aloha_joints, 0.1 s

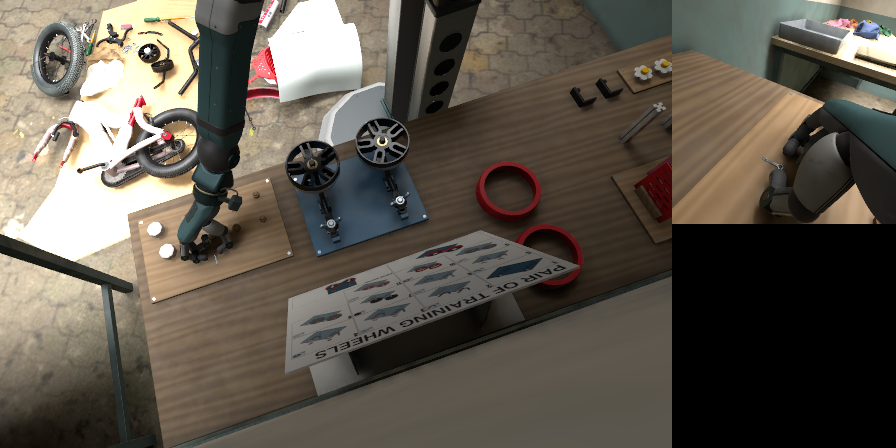R joints -38 90 56 -11 44, 611 480 5, -5 49 -87, 100 9 0, 11, tips 18 28 106, 18 65 107, 6 44 69. Torso joints 820. Base. Camera 386 806 825, -5 -34 -94, -94 33 -7
[-0.670, 1.562, 0.975, -0.197, 0.760, 0.12, 0.018, 0.028, 0.106, 0.018, 0.065, 0.107, 0.006, 0.044, 0.069, 0.820, 0.000, 0.000, 0.000]

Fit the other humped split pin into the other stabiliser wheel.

[-0.669, 1.532, 1.013, -0.204, 0.759, 0.07, 0.017, 0.030, 0.106, 0.019, 0.061, 0.107, 0.006, 0.044, 0.072, 0.820, 0.000, 0.000, 0.001]
